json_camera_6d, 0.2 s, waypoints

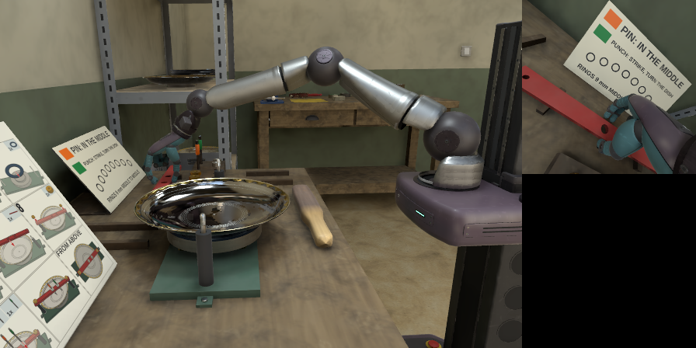R -276 12 1073, 2 96 28, -100 3 -4, 40, tips 15 19 125, 24 74 126, 7 74 125, -10 40 66, -22 39 59. Base. Camera 1147, -1 -96 -28
{"arm": {"position": [-0.276, 0.012, 1.073], "rotation": [0.042, 0.278, -0.960, -0.999, 0.027, -0.036], "gripper": 0.040, "thumb": [0.015, 0.019, 0.125], "index": [0.024, 0.074, 0.126], "middle": [0.007, 0.074, 0.125], "ring": [-0.010, 0.040, 0.066], "little": [-0.022, 0.039, 0.059]}, "base": [0.000, 0.000, 0.000]}

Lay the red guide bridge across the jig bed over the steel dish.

{"arm": {"position": [-0.276, 0.025, 1.077], "rotation": [0.042, 0.278, -0.960, -0.999, 0.026, -0.037], "gripper": 0.031, "thumb": [0.015, 0.024, 0.125], "index": [0.024, 0.068, 0.126], "middle": [0.007, 0.069, 0.125], "ring": [-0.010, 0.040, 0.066], "little": [-0.021, 0.039, 0.058]}, "base": [0.000, 0.000, 0.000]}
